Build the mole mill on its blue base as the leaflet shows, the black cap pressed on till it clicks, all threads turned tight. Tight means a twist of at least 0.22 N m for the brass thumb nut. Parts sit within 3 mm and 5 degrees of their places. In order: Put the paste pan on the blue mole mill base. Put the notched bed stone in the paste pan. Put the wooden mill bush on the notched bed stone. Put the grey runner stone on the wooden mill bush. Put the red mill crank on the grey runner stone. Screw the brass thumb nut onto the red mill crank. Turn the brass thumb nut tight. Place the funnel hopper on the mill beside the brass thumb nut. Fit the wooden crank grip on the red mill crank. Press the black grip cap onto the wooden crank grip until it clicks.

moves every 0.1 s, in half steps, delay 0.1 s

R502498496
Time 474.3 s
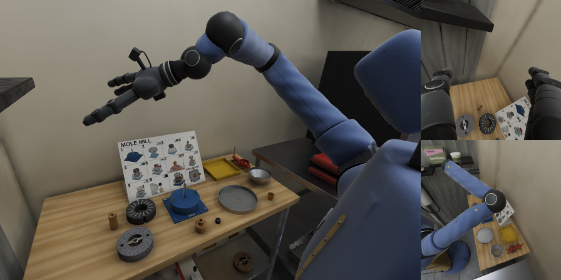C523 R433530379409541504493474596152t500408677i515590678m485590678e561497470

B498503496
B494512487
B489524475
B485536462
B481545452
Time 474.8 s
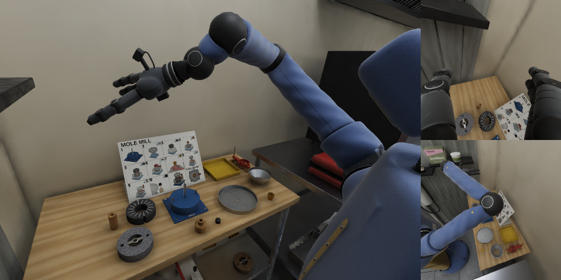C523 R436530381409541510499474597152t500408677i515590678m485590678e569496462

B477553444
B475558439
B475560436
B476559437
B477556441
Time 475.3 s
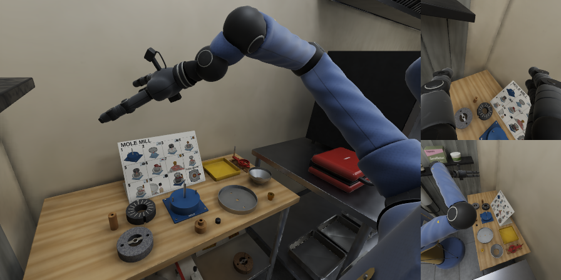C523 R446530384413540528518474595152t500408677i515590678m485590678e590497441

B479548449
B483539458
R502498500 B488528470
B493516484
hold
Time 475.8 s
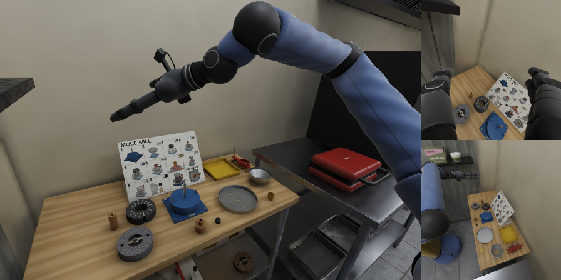C523 R453530386418541541533474591152t500408677i515590678m485590678e608498418

hold
hold
hold
hold
hold
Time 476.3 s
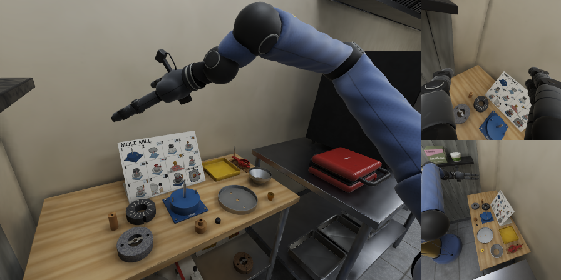C523 R453530386418541541533474591152t500408677i515590678m485590678e608497416

hold
hold
hold
hold
hold
Rt500495498i500505498m500505498
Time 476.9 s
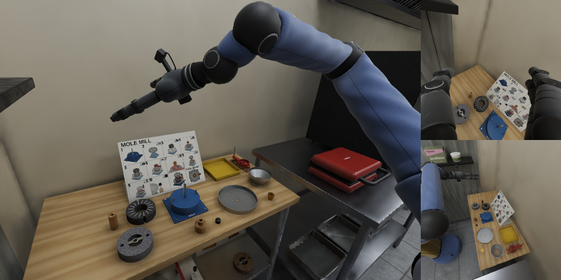C523 R453530386418541541533474591152t500408677i515590678m485590678e608497416

Rt500486491i500514492m500514492
Rt500478485i500523486m500523486
Rt500478482i500522485m500522485
Rt500484487i500517488m500517488
Rt500492493
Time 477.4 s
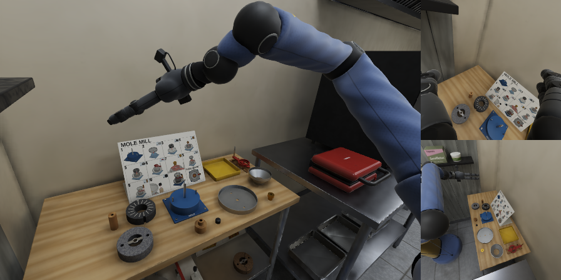C523 R453530386418541541533474591152t500384659i515614663m485614663e608497416

hold
hold
R506508502
R519520509
R536540519498502498500
R550558530498506496500
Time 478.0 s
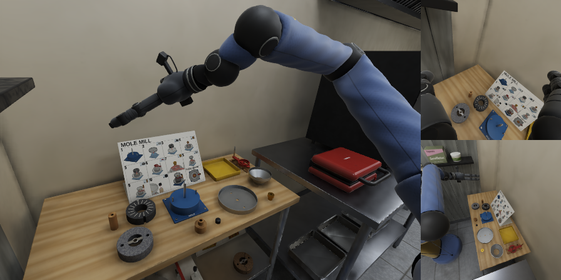C523 R456533388419541541533474591152t500381657i515618660m485618660e611500419

R563574537493514490500
R569584541489520487500
R569584539485528483500e512496497
R569584541482538479500
R567580539480540477500e490454473
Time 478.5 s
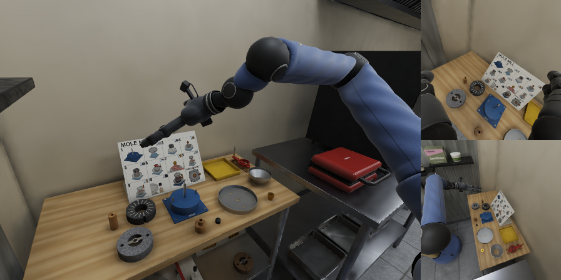C523 R473555399431552550546479586152t500381657i515618660m485618660e616502420

R563580537478540480500e500424452
R567578539479542482500e505400431
R571582541477544482500e500398422
R572582545473544484500e498410424
R570582547471544486500e495448454
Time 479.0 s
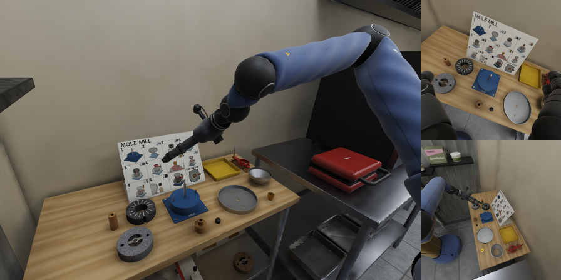C523 R492578411461572557572486567152t500381657i515618660m485618660e617479403

R572584549471544488500e498502502
R572586549471544490500e505540536
R572588549471542492500e516556547
R572586547471542494500e524560550
R574584545470542496500e534566552
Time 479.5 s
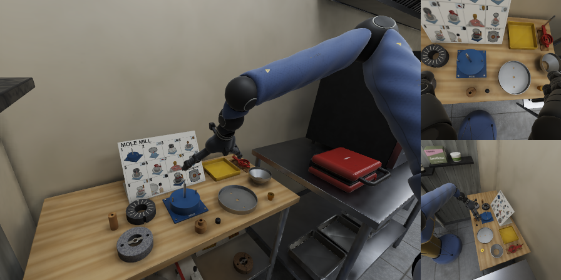C523 R510599423486587548591493540152t500381657i515618660m485618660e618483407

R572584545470544500500e546572553
R572586547474542502500e554576550
R574588549478540502500e560578546
R574588547482536503500e559578540
R572588545488530503500e559572534
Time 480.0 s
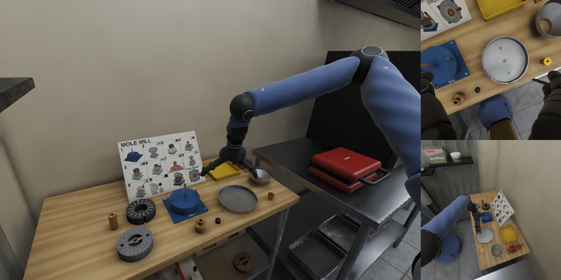C523 R530623436500596526600499504152t500381657i515618660m485618660e631501420

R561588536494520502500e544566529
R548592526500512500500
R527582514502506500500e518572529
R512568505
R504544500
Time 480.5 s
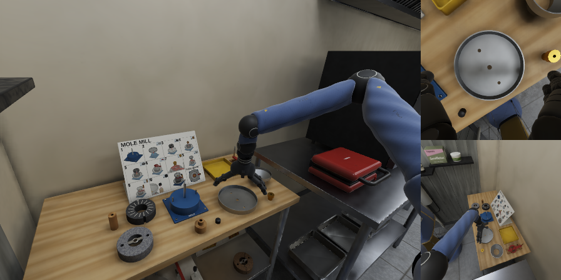C523 R545650446502598520599501486152t500381657i515618660m485618660e641522429

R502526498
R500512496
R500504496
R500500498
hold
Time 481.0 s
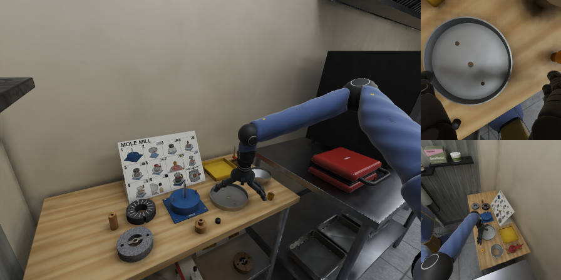C523 R545656446502598521599501486152t500381657i515618660m485618660e640524430

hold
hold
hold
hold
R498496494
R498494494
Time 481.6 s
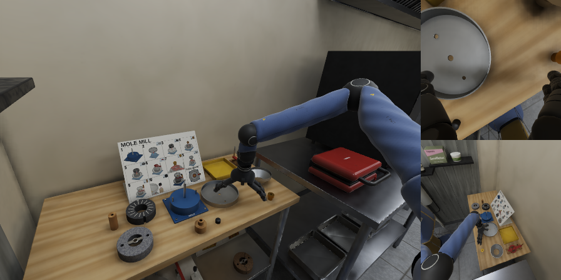C523 R545656446502598521599501486152t500381657i515618660m485618660e640524430

hold
hold
R500494496
R498484498
R496468500500502500500
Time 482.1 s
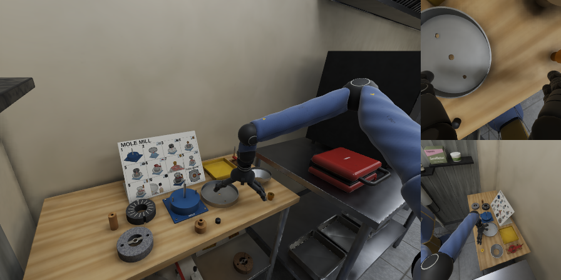C523 R545654445502598521599501486152t500381657i515618660m485618660e640524430

R482448507500504500500
R461436515500506500500e471470492
R430446529500510500500e438476497
R409468543500512498500e408490503
R411502543500510498500e406510507
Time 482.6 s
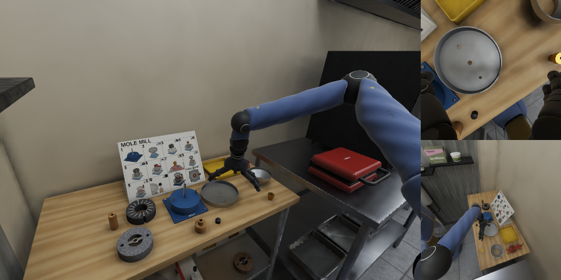C523 R532642452504598520598501479152t500381657i515618660m485618660e628518428

R428528535500508500500
R457546519
R482548507
R496538500
R500524496
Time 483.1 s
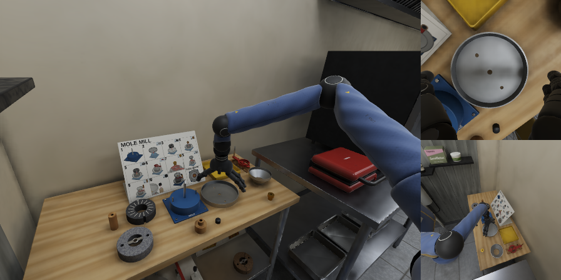C523 R522653458505598519597500476152t500381657i515618660m485618660e616524431

R500510496
R500504496
hold
hold
R500498498
hold
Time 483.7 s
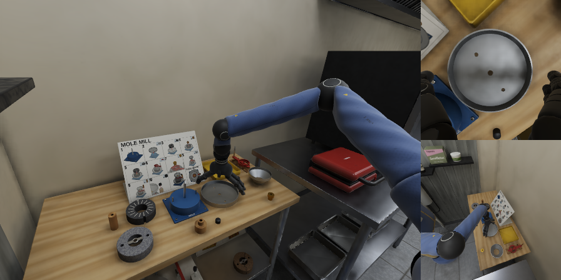C523 R521655458504598520597501476152t500381657i515618660m485618660e616526431

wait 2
R502506500502500502500
R502518502
R504528502
R500532500502500502500
R500526498e496520506
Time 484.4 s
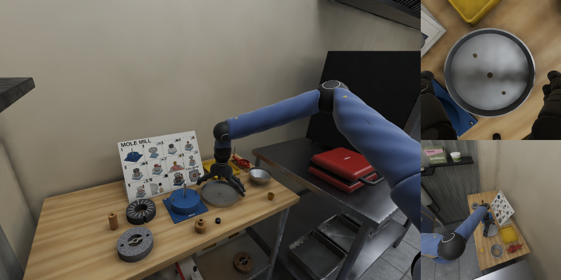C523 R522659458504598520597502476152t500381657i515618660m485618660e616528432

R500518496e496514504
R500508498e496508502
R500504498
hold
hold
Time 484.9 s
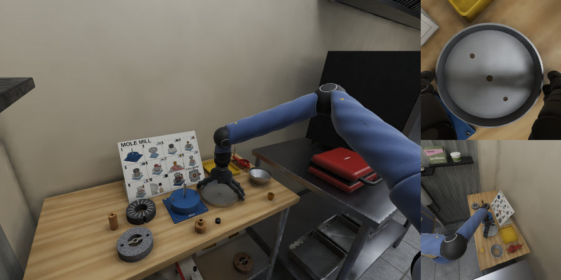C523 R522664458503598521597502476152t500381657i515618660m485618660e616530433

hold
Rt500507506i500494503m500494503
hold
Rt500507506
Rt500501501i500495503m500495503
Ri500495503m500495503
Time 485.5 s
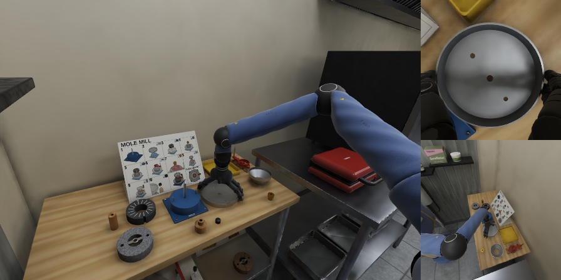C523 R522664458503598521597503476152t500386661i515609665m485611664e616530433

Ri500495503m500495503
Ri500495504m500494504
hold
Rt500503502i500501499m500501500
Rt500510507i500496502m500495503
Rt500518511i500489505m500489506
Rt500523512i500483508m500483508
R500494498m500483508
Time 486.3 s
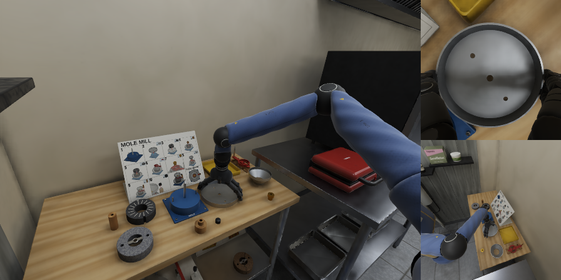C523 R522663458503598521597503476152t500388663i515607667m485609666e616530433

R500482498t500522511i500483508m500482508
R499462492
R497434484500496500500
R492414469500486500500
R486410451500476498500
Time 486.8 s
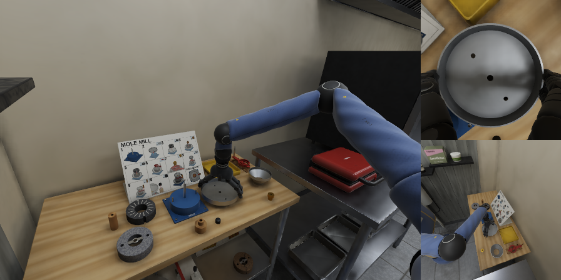C523 R522655457502598521598503478152t500389664i515607667m485608666e619524431

R484416441500468498500e511450481
R484426443500464498500e513454481
R486434451498462500500e517460483
R487438455498462500500t500521511i500482509m500483509
R483434457498462500500
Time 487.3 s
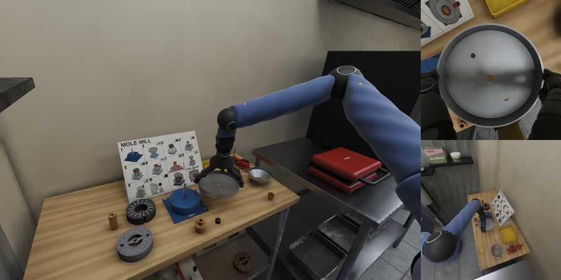C523 R518636443496598521600502509152t500389664i515607667m485608666e623511425

R479434457500462498500
R473432464500462498500
R470434468498462500500
R464434475498464500500e501470482
R462434481500464500500e493470482
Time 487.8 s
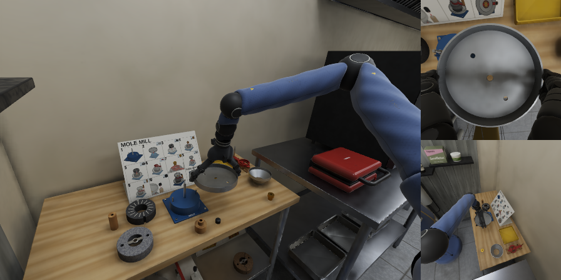C523 R511619434489598518590502544152t500388663i515607667m485608666e624502421

R457434485500462500500e487472483
R453436491498462500500t500520510e485476485
R450438496500462500500
R448440502500462500500
R448442504500464500500
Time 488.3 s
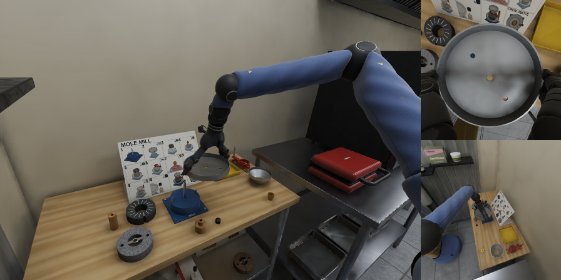C523 R499604432484598514569501572152t500388663i515606668m485607667e619495416

R444446506500464500500
R440456506500462500500
R434472507500462500500
R440502506500464502500
R452540506500464502500e457524511
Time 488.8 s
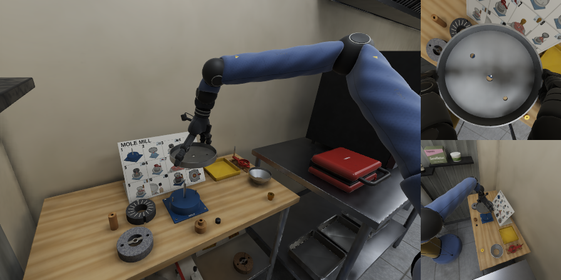C523 R483594434481598507540501592152t500388663i515606668m485607667e607492413

R470574504500468502500e467538520
R486594499500476500500
R498594496500484502500
R502578496
R502554496
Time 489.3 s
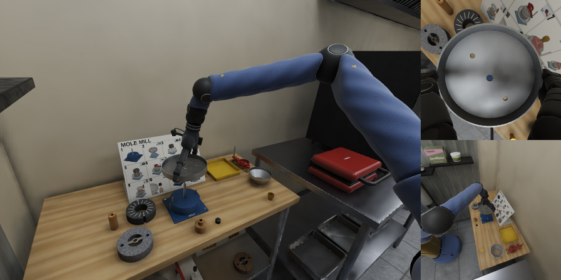C523 R478616435479598502517501599152t500388663i515606668m485607667e601503419

R502532496
R500516494
R500508496502500500500
hold
hold
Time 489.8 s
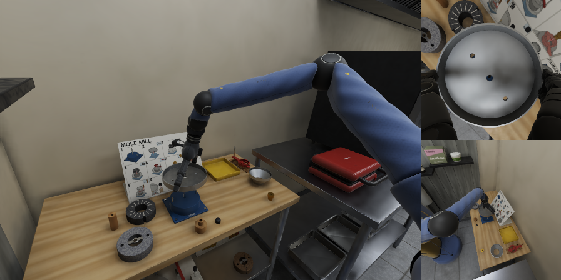C523 R478623435479598503517501598152t500388663i515606668m485607667e601506420

hold
R500500496498500502500
R498508496
R498518496500498502500
R498524496
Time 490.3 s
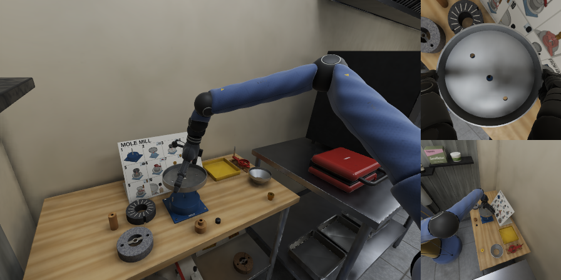C523 R477625435478597502517502598152t500388663i515606668m485607667e601508422

R500534496500500500500
R500544496
R500548496
R498548496e487528511
R500546498
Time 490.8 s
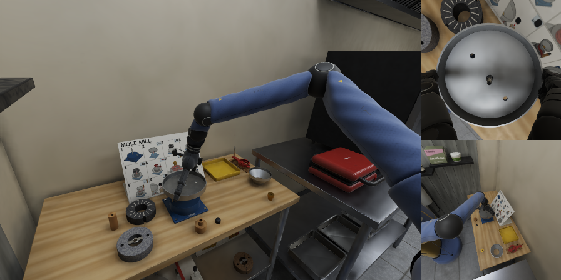C523 R477636435478597502517502599152t500388663i515606668m485607667e600513424

R500546498
R500540498
R498532496
R498520496
R500514498
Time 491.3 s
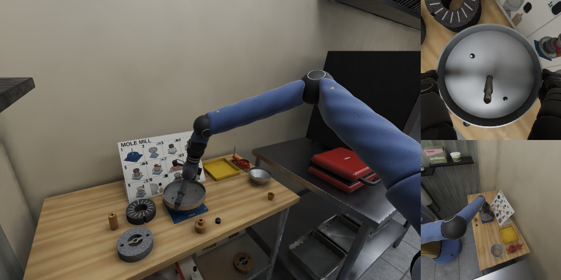C523 R477648435478597502517502599152t500388663i515606668m485607667e597520426

R500504498
hold
R498496496
hold
hold
R498498498
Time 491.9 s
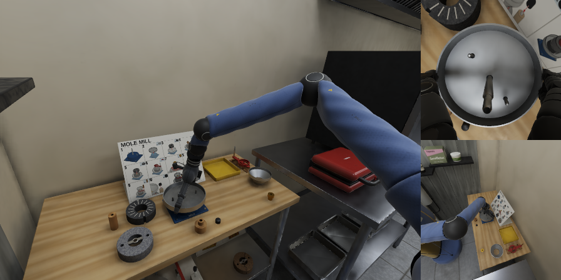C523 R477651435477597502517501599152t500388663i515606668m485607667e597521427

R498500498
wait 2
Rt500510506i500492504m500492504
R498496498t500500501i500500501m500500501
Rt500499499i500502499m500502499
R498494496t500498498i500503498m500503498
R500484496t500497497i500503497m500503498
R500468496t500495495i500510494m500508495
R498448498500502500500t500496496m500508495
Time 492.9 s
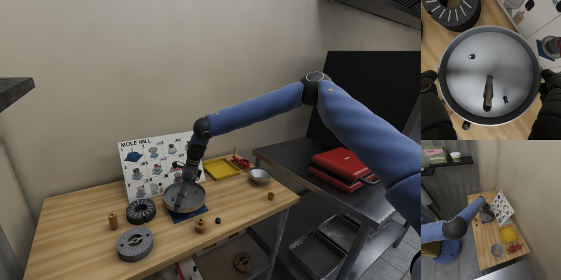C523 R477648435477597502517502599152t500383659i515611664m485612664e597520426

R492436499500508500500
R470430498500528502500i500503498
R446436496502550504500
R421458496507568510500e437496483
R408480497511580513500e412508479
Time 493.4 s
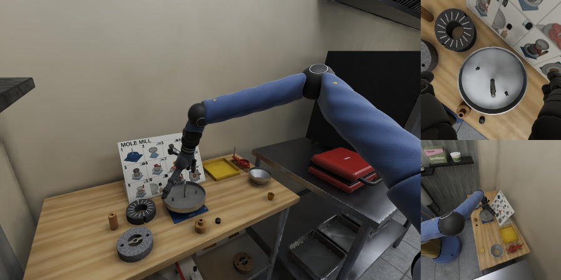C523 R467632435476596511548502588152t500381656i515619660m485617661e591514422

R402492497515584515500e390516472
R403494495519582515500e373520461
R413492484521576512500e366526454
R422492474521570508500e359528440
R433492461520564504500
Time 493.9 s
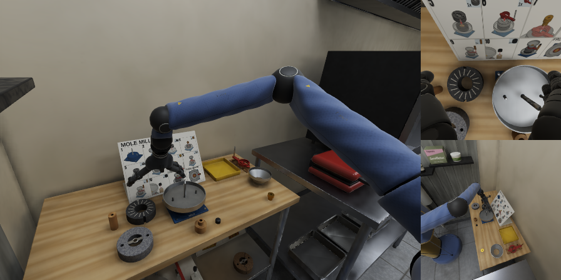C523 R445631435482591537592502540152t500381656i515619660m485617661e566517415

R446494448522560502500
R455496437522558500500
R461512435518546499500e372516395
R465532434514534499500e388506392
R478544451510518497500e417504414
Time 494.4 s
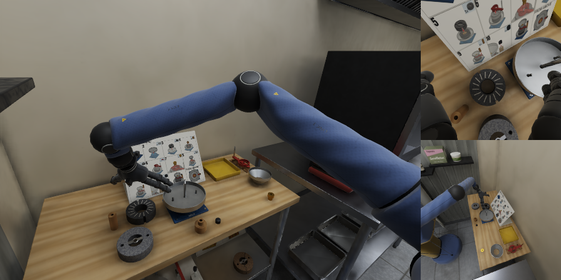C523 R432633420505583555599502488152t500381656i515619660m485617661e527521387

R490550475506506498500e450508446
R500540494e476512476
R502526500
R504512500
R502504498
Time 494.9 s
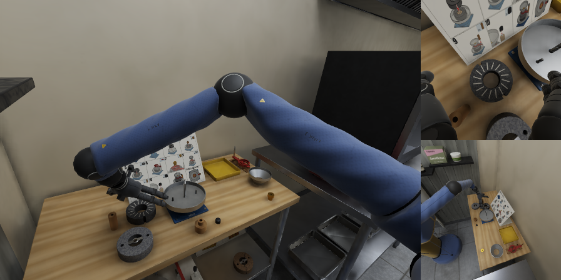C523 R431643417507582557599501486152t500381656i515619660m485617661e520523380

R502500496
hold
hold
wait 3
R502498500
hold
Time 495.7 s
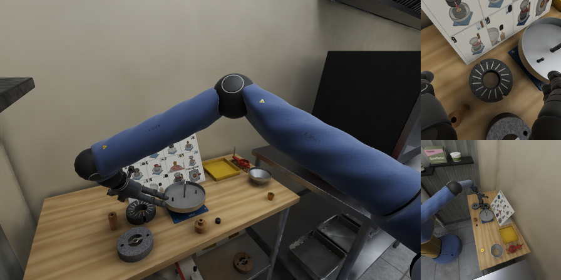C523 R431643417507582557599501486152t500381656i515619660m485617661e520523380

hold
hold
R504508498500506500500t500507507i500492504m500492505
R504522500500512502500t500513511i500487508m500487509
R504540500500512502500t500513511
R502552500502508500500t500514511i500489508m500491507
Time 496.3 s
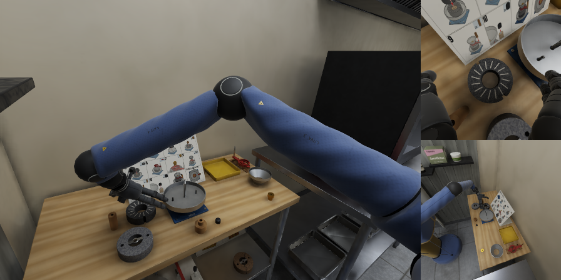C523 R431647417509582556598502481152t500389664i515610665m485609666e518527380

R502550498t500513509i500487509m500487509
R502548498t500514508i500486509m500486508
R504528500t500515505i500487508m500485507
R502516498t500511503i500488505m500485504
R502508498t500505501i500488503
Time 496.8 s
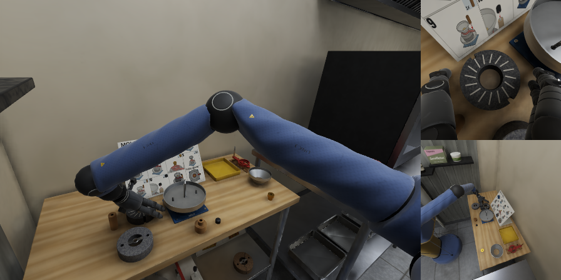C523 R432658417512582556598501478152t500410676i515594676m485591677e515535380

R500504498t500499500i500490501
Rt500499500i500495500m500498500
Rt500503500i500498500
Rt500504500m500498500
Rt500502500m500499500
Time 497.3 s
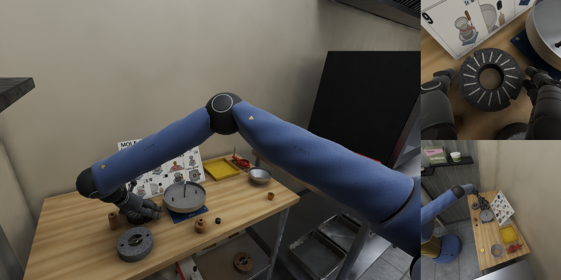C523 R431659417511582556598501478145t500415677i515582678m485583678e515535380

Rt500503501i500495501m500495501
R502498496t500511503i500489502m500489502
R502498494t500521505i500482503m500482504
R500498496t500524504i500481503m500479504
Rt500519502i500485502m500480503
R500500498500500502500t500516500i500487500
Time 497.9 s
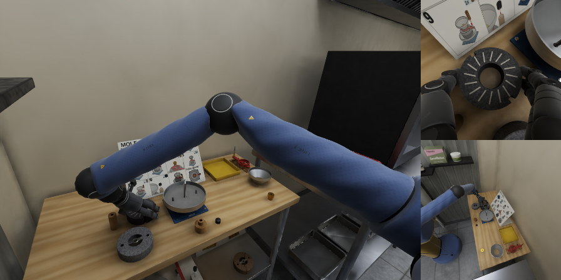C523 R431659417512582556598500478119t500430681i515570681m485573680e515535379

Rt500515500i500484500m500486501
Rt500517500i500482500m500485501
Rt500519499i500480500m500484500
Rt500520499i500479500m500483500
Rt500521499m500482500
Rt500522500i500477500m500481501
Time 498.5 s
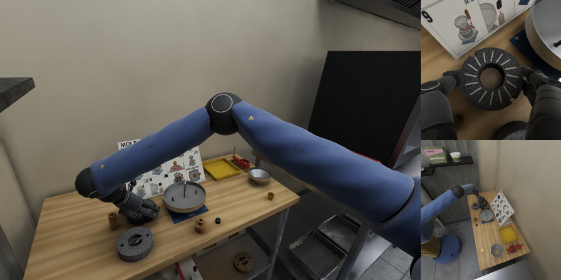C523 R432659417512582556598500479118t500430678i515570679m485571679e515535380

R500496498
R500486498
R500472498
R502448500502494504500
R508428501500486502500e529442510
R516418501500478500500
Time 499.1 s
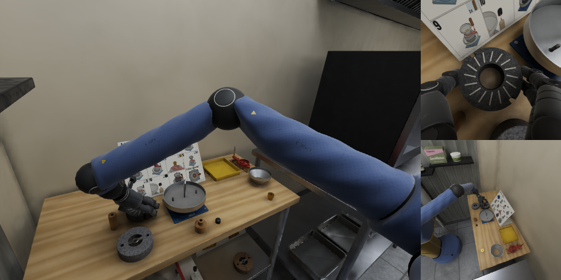C523 R432651417508582557599501484117t500429678i515569679m485570679e519528381

R520424502500470500500m500484501
R522436504500464500500
R523446508500464500500
R527450508500464500500
R531452508500464500500
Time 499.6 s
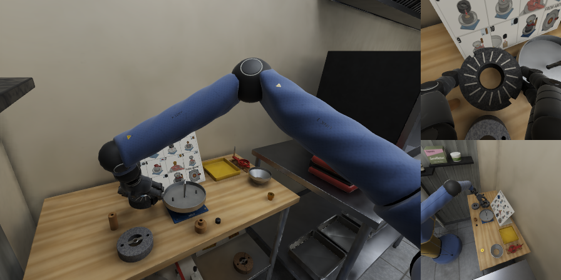C523 R437636419491581557599501515117t500429678i515569679m485570679e536510389

R533454508498464500500
R535456509498464500500
R539460511500462500500e589464541
R541462513500462500500e593468541
R541466513498464500500e597476543
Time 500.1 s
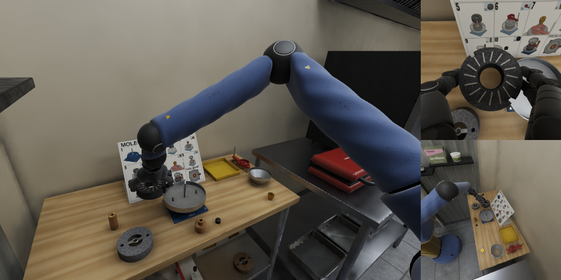C523 R445628422474581552590501544117t500429678i515569679m485569679e554500397

R543466513498464500500e602484545
R543470513500464500500e602490545
R543470513500464500500e603494542
R543470513498464500500e605498538
R543470513498462502500
